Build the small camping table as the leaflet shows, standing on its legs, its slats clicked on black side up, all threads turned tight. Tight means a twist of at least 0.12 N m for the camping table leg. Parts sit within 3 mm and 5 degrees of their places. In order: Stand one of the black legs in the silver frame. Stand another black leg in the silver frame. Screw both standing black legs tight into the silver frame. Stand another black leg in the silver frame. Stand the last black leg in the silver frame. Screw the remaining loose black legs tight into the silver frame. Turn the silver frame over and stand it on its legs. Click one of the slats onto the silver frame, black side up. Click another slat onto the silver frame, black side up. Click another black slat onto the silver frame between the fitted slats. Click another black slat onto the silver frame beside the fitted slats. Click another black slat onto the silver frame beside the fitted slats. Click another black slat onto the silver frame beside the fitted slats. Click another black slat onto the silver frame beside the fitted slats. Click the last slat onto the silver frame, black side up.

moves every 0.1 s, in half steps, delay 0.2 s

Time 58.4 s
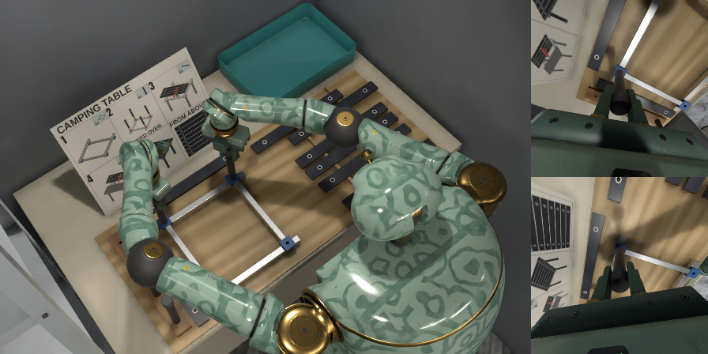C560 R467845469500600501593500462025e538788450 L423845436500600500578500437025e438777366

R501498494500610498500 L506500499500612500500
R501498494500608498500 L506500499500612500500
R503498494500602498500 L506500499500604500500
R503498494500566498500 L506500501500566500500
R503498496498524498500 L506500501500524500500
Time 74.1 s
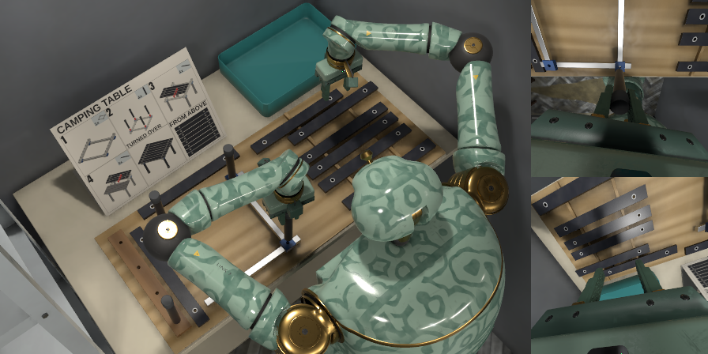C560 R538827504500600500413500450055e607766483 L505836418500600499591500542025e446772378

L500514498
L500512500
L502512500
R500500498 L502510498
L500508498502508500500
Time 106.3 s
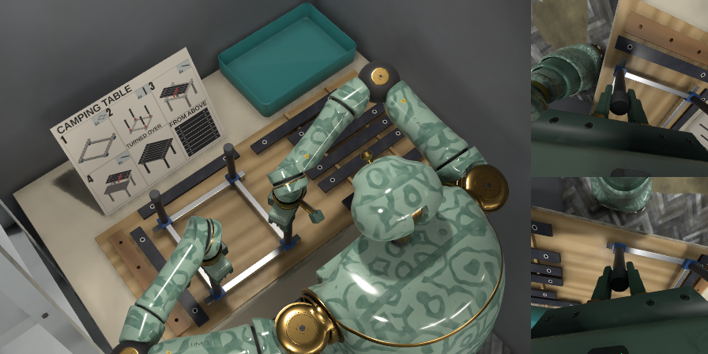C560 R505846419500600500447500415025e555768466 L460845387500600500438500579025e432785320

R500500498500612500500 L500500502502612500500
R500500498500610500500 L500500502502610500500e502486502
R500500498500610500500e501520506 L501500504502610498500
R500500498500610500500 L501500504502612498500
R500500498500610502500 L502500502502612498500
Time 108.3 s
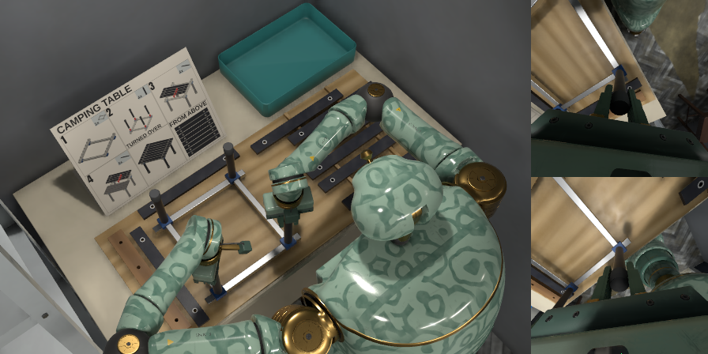C560 R505846420500600500600500509025e556793471 L460845387499600500475500403025e433774321

R499500496500566500500 L504500499500564500500
L504500497500526498500
hold
hold
hold
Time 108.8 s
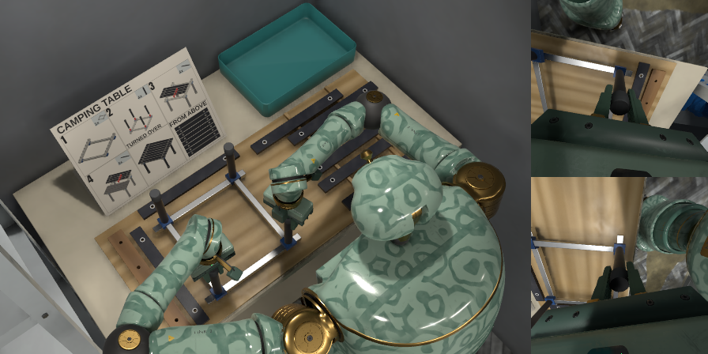C560 R505846420500600500582500442025e556798470 L460845387499600499419499442025e433772322

R500500498500498500517 L502500498502498500517
hold
L502500500
R500500498500500500500 L502500500500500498500
R500500500500476500500 L502500500500476498500
R502498500500430500500 L502500500498430500500
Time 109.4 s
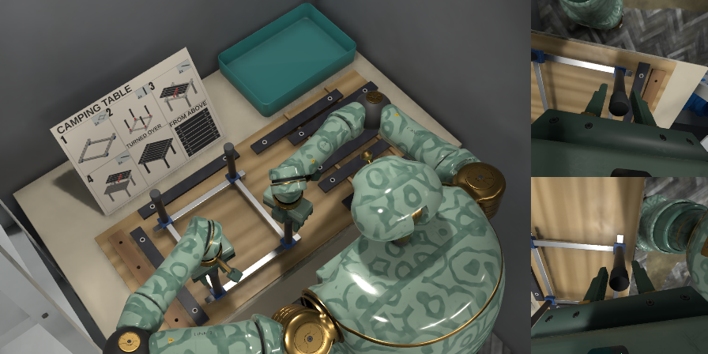C560 R505846419500600500582500443042e556799470 L460845387499600500418500442042e433772321

R502498500500398500500 L500500498498398500500
R500498500500388500500 L500498500500388500500
R500500498500386500500e500474502 L500498500500386500500e499506496
R500498498500386500500 L500500500500386500500
R502498500500388500500 L502500500500388500500
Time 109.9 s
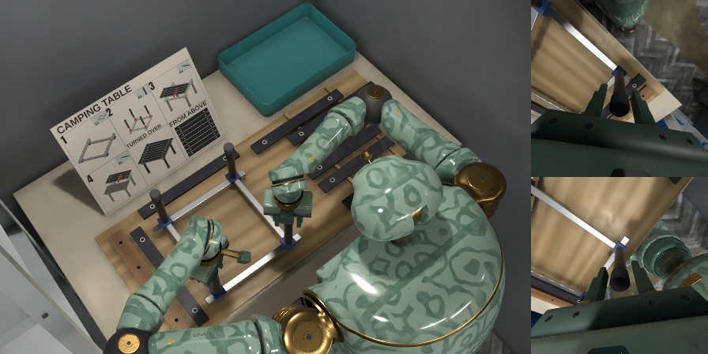C560 R505846419500600501600500503042e556792470 L460846387500600500469500405042e433774321

R500498500500388500500 L502500498500386500500
R500500500500386498500 L500498498498386500500
R500500500500386498500 L500498500498388500500
R502498500498386500500 L500500500500386500500e498506498
R502498500498388500500 L502500498500386500500
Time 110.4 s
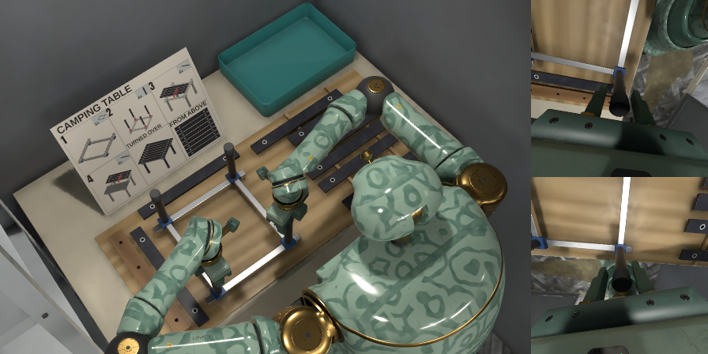C560 R505846419500600501548499588042e555784470 L460845387500600500567500425042e432777321

R500498500500388500500 L502498498500388500500
R500500498500386500500 L500500500500388500500
R500498498500388500500 L500500500500388500500
R502500500500386500500 L502500500498386500500
R500498500500388500500e499486496 L502498500498386500500e498504502
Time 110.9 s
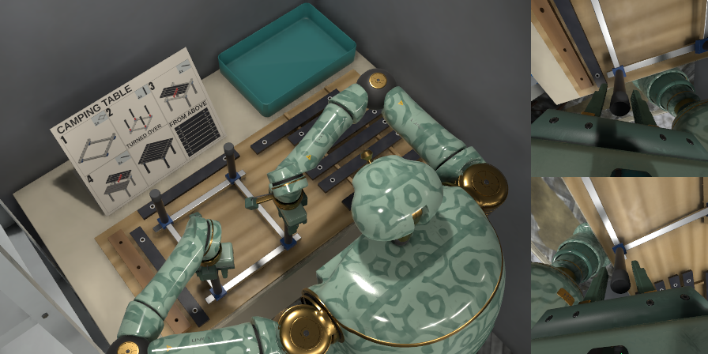C560 R505846419500600500448500585042e555777469 L460846387500600500598500520042e432780320

R500498500500388500500 L500498500498386500500
R500498500500386500500 L500500500500388500500
R502500500500386498500 L500500500500388502500
R500500500500388498500 L500500498498386500500
R500500498500388500500 L502500498500386500500
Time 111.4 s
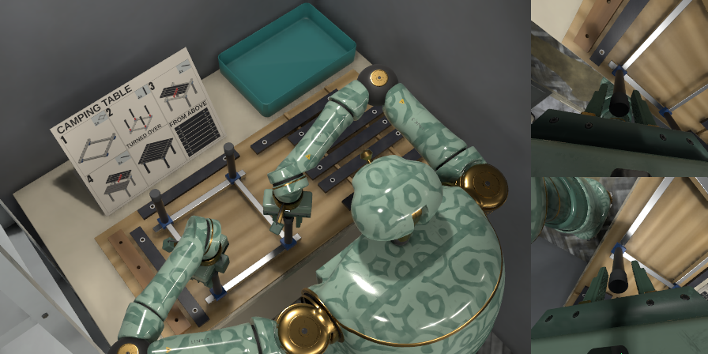C560 R505846419499600500400499498042e555772468 L460846387500600500532500595042e432783320

R502498500500386500500 L500500500500388500500e499504496
R502498500500386500500 L500498500500386500500
R500498500500412500500 L502498500498412500500
R500500500500456500500 L502500500498456500500
hold
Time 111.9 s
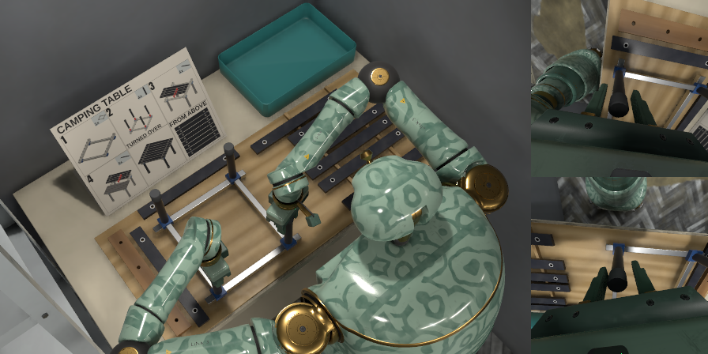C560 R505846419500600500452500412042e555767466 L460845387500600500434500575042e432785320

hold
R502498500500500500476 L500498498500502500476
hold
hold
R500500498
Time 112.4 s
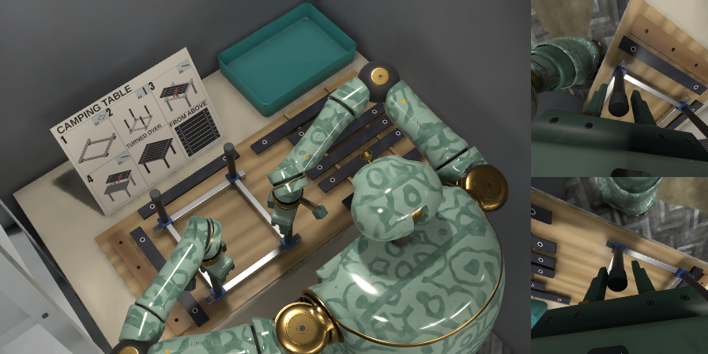C560 R505846419500600500470500405042e555767466 L460846387500600500420500561042e432786320

hold
hold
R500500498500546500490 L502500502502544500490
R500500498500590500500 L502500502502590500500
R500500498500610500500 L502500500502610500500
R500500498500610500500 L502500500502612500500e502486502
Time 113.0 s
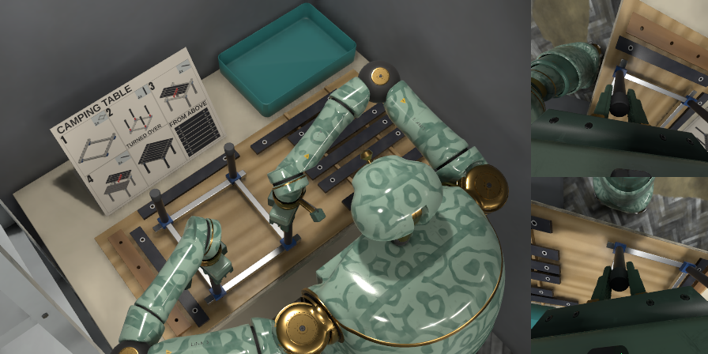C560 R505846419500600500459500409025e555767466 L460846387500600500428500569025e432786320

R499500496500612500500e499522506 L504500499502612500500
R499500496500612500500 L504500499502614500500
R498500498500610500500 L504500501502614500500
R498500498500610500500 L504500499502612498500
R498500498500610502500 L504500499502612498500e503486504
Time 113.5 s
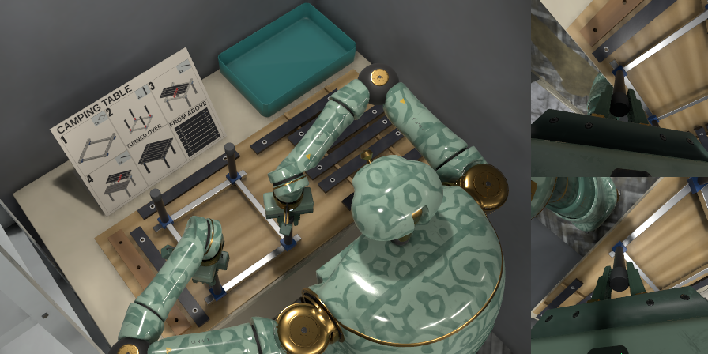C560 R505846419500600500401500486025e555771468 L460846387499600500520501598025e432783320

R498500498500612502500 L504500499502612498500
R496500499500610502500 L504500499502612498500
R496500499500612502500e499532506 L504500499502614498500
R496500499500612502500 L504500499502614498500e500486500
R498500498500610502500 L504500499502612498500
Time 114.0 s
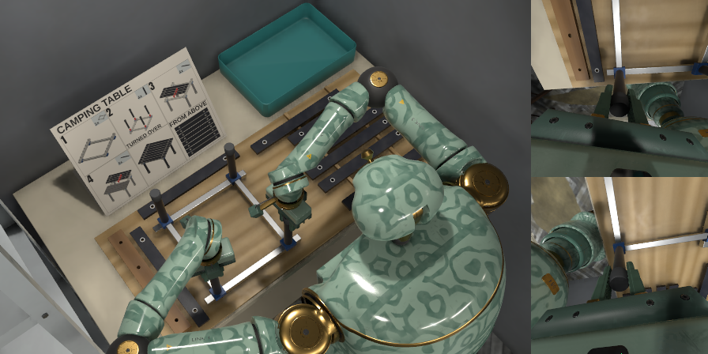C560 R506846419500600500443500582025e556776469 L460846387499600500597501524025e432780320

R496500499500610502500 L504500499502612498500
R496500499500612502500 L504500499500612498500
R498500498500612502500 L504500499500612498500
R498500498500610500500 L502500500502612498500
R498500498500612500500 L502500500500612498500e503486504
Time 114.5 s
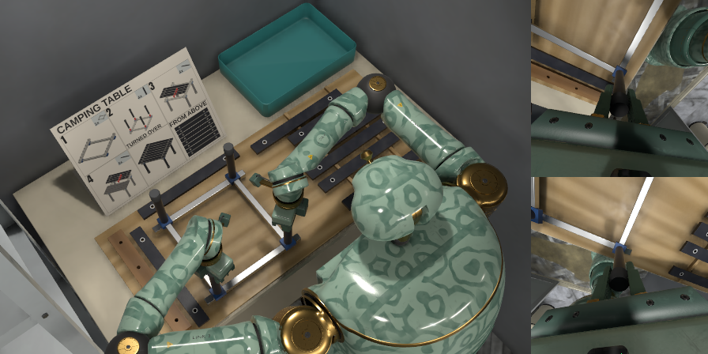C560 R505846419500600500539500592025e556783470 L460846387499600500572501430025e432777321

R498500498502606500500 L502500500500612498500
R500500498500570500500 L504500499500612498500
L504500499500612498500
L504500499500612498500e503482504
L504500501502604498500
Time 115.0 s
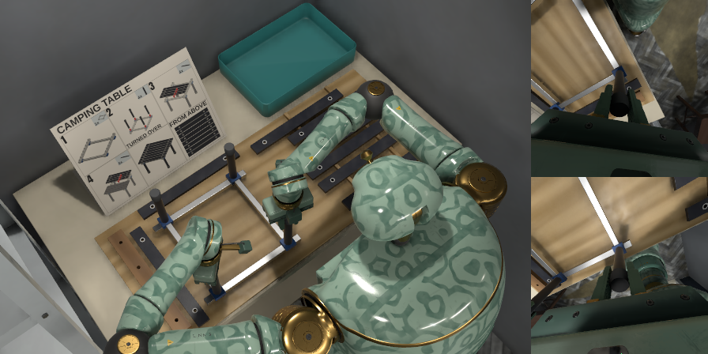C560 R505846419500600500592500538026e556789470 L460846387499600500477500403025e433775321

L504500501500568500500
hold
L504500501502508500500
hold
hold
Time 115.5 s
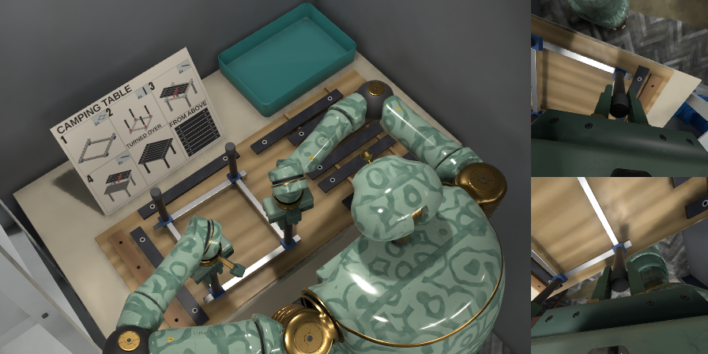C560 R505846419500600500593500537025e556789470 L460846387499600500428499431025e433772322

R498500500500502500527 L504500501500504500527
hold
hold
R500500500502502500500
L500498498502492500500
L500498498500456500500
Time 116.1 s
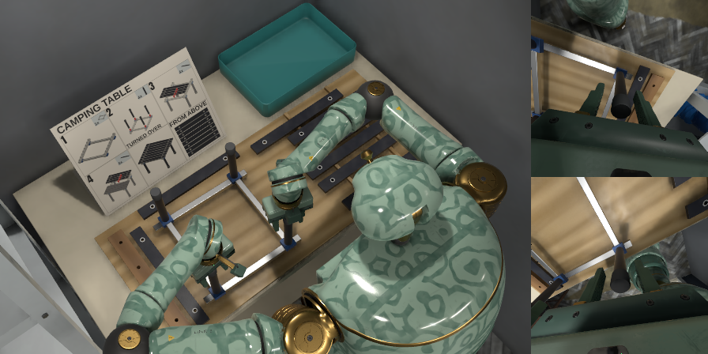C560 R505846419500600500593500537052e556790470 L460846387499600499427499432052e433772322

L500500500500416500500
L500500500500396500500
L502500500500392500500
L502498500500392500500
L500498500500392500500e500506500
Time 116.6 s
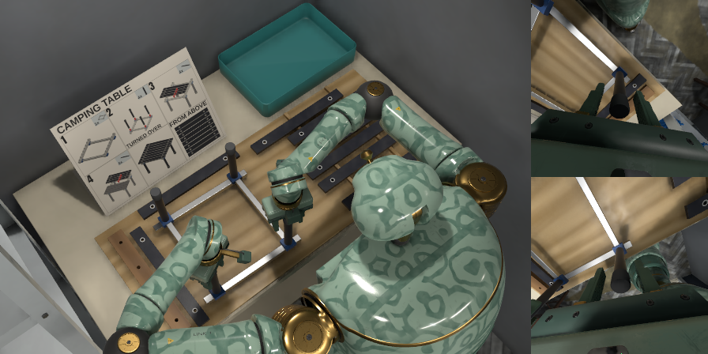C560 R505846419500600501593500536052e556789470 L460846387499600500460500408052e433774321

L500500498500392500500
L500500500500392500500
L502500500500392500500
L502500498500392500500
L502498498500392500500
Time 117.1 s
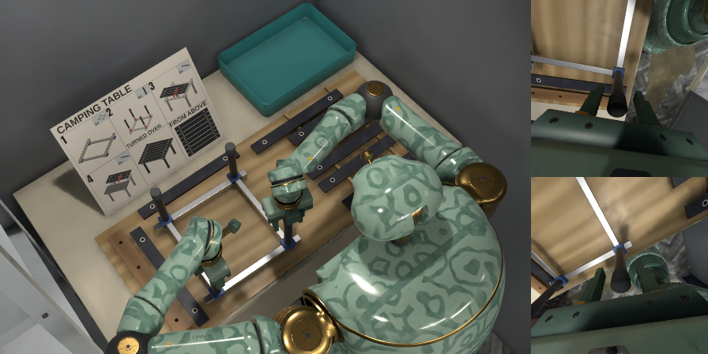C560 R505846419500600500593500536052e556789470 L460846387500600500555500416052e432777321

L500498500500392500500e500506502
L500500500500392500500
L500500500500392500500
L500500500498394500500
R502498500500506500500 L500498500498394500500
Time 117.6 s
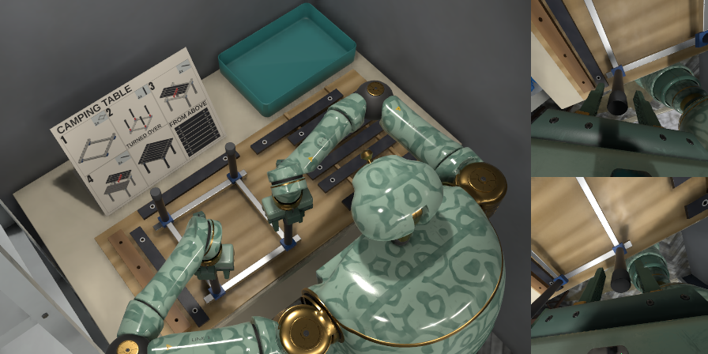C560 R505846419500600501593500536052e556789470 L460846387500600500599500511052e432780320

R502498500500538500500 L502498500500392500500e500504500
R502500500500574502500 L502500498500392500500
R502500500500592502500 L500500498500392500500
R502500498498590500500e504538499 L500500500500400498500
R502502500487560506500 L500500500500434486500
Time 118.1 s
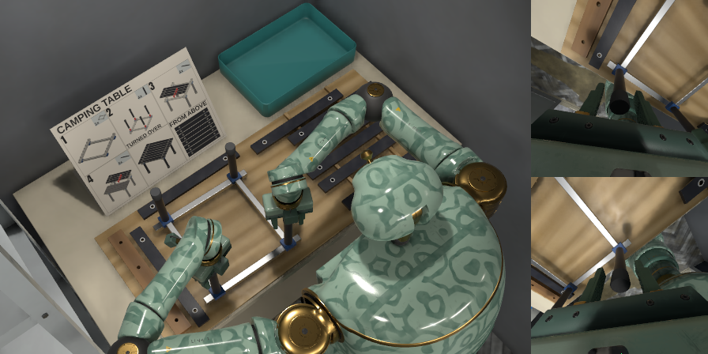C560 R505846419500600500600500509052e556792470 L460846387500600500545500589052e432782320

R502504502474528514500 L498504498502470471500
R504506503468512518500 L498506498507488465500
R504508501468508518500 L498506498507492465500
R502510500468506518500 L498506498507492465500
R502510500468508518500 L500508498507492463500
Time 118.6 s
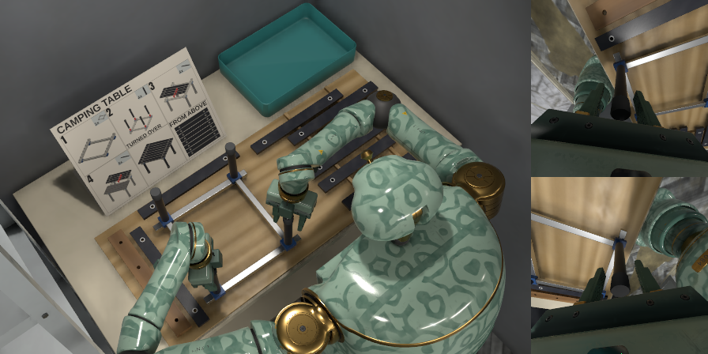C560 R505846419492599488593503463052e564805474 L460847387514599503495498600052e433786314

R500510498468508518500 L502510500507492463500
R499510496468508518500 L502510502507492465500
R497512496468508518500 L502510502507492465500
R497512494468508518500 L504510501505490465500
R497512492468508518500 L508512503505490465500
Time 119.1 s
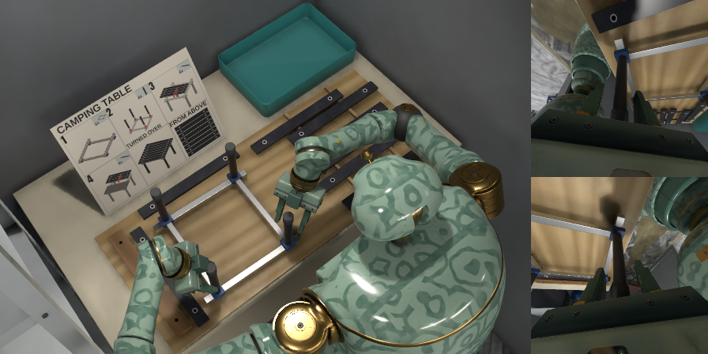C560 R506849419475589461589506455052e581822475 L459849387545588511487494599052e435790308

R495514493468508518500 L508512503507492463500
R493514491468508518500 L511512505507492463500
R492514489468508518500 L511512505507492465500
R492514489468510518500 L513514504507492465500
R491514489468510520500 L513514506507492465500
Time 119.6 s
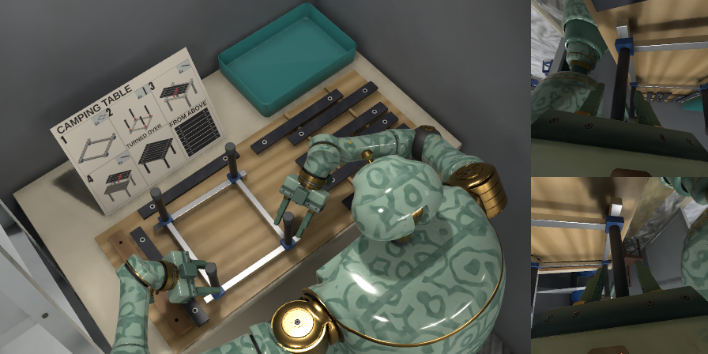C560 R504853417457566438584505446052e595838469 L461852388573565522476495597052e435794308

R490514487468508520500 L513514506505490465500
R490514487468508518500 L513514506505490465500
R491514489472508516500 L513512506506494469500
R493510491479506513500 L509510505505496477500
R497504494489502508500 L506504501502496488500
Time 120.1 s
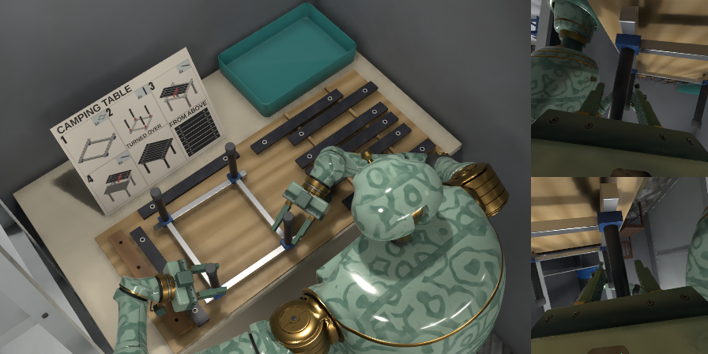C560 R502856415444540428580503440052e604850457 L464856389587540530468498595052e435800311

R500500498 L502500500
hold
R500500500500500498460 L500500500500500500460
R500500500500500498460 L502500500500500500460
R502500498500500500469 L502500500500500500460
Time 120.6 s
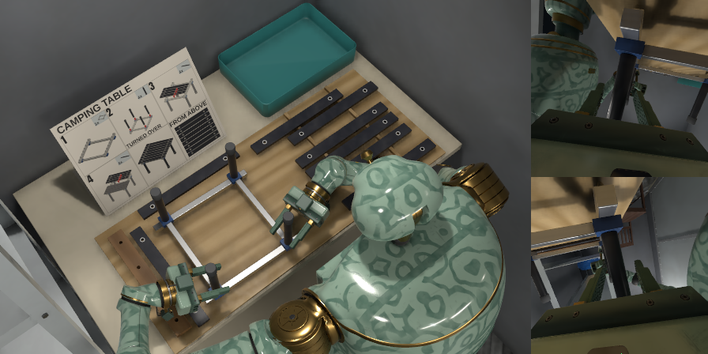C560 R501858413439526425577501437052e606854452 L466858390590526534464500593052e435803313

L500500500500500500477
R502498498 L500498500
R502492498 L500492500
R502482498 L500482500
R502472498 L502472500
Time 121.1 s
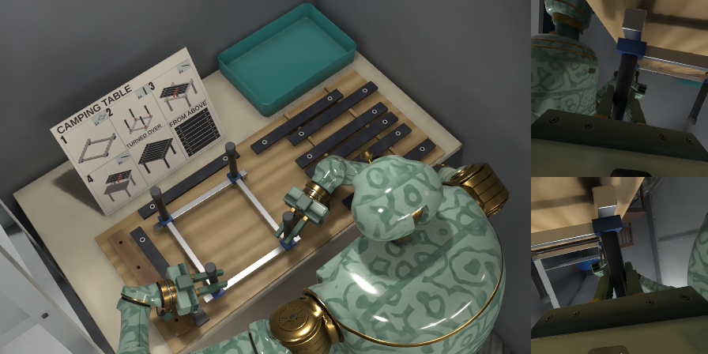C560 R500858413439526425577500437021e606854452 L466858390590526534464500593021e435803313

R502470500 L502470500
R500480500 L500480500
L500492500
L500496500502500502500
hold
